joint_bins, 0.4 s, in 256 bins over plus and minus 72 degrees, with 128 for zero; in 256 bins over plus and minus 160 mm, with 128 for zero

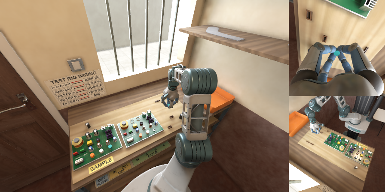R joints 67 -42 20 102 1 57 1, 476 -318 94, 1 -1 -100, 90 -44 1, 13, tips 0 -16 156, 16 0 157, 0 16 157, -16 0 158. Torso joints 573. Base. Camera 15 124 713, 67 -35 -65, -46 -89 0

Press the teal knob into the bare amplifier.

123 108 97 171 129 116 155 0 128 127 129 128 128 128 128 128 128 128 128 128 128 128 128 128
